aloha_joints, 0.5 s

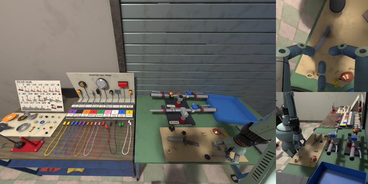R joints 52 33 115 12 29 -57, 250 -352 60, -2 1 -100, 100 -8 -2, 33, tips 0 -24 132, 21 12 132, -21 12 132. Torso joints 279. Base. Camera 58 207 740, 77 -2 -64, -3 -100 0
[0.907, 0.569, 2.007, 0.204, 0.513, -1.002, 0.23, 0.000, -0.024, 0.132, 0.021, 0.012, 0.132, -0.021, 0.012, 0.132, 0.279, 0.000, 0.000, 0.000]

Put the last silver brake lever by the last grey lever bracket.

[0.894, 0.640, 2.013, 0.205, 0.431, -0.991, 0.23, 0.000, -0.024, 0.132, 0.021, 0.012, 0.133, -0.021, 0.013, 0.132, 0.279, 0.000, 0.000, 0.000]
